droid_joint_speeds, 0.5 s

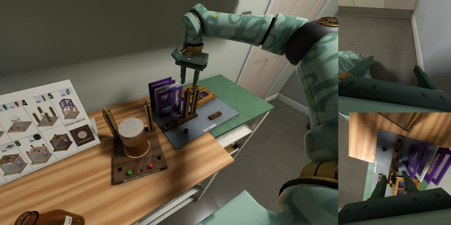R joints 118 49 -106 84 -112 111 -124, 539 -325 1062, -1 1 -100, 85 53 -1, 43. L joints -5 26 -55 40 70 -64 17, -97 336 468, -71 -1 -71, 12 98 -13, 110. Torso joints 311. Base. Head -27 44. Camera 150 -37 1350, 64 -32 -70, -45 -89 0

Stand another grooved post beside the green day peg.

[-0.02, 0.01, 0.00, 0.00, 0.00, -0.02, 0.00, 0.61, 0.00, 0.00, 0.00, 0.00, 0.00, 0.00, 0.00, 0.00, 0.000, 0.000, 0.000, 0.000, 0.00, 0.00]
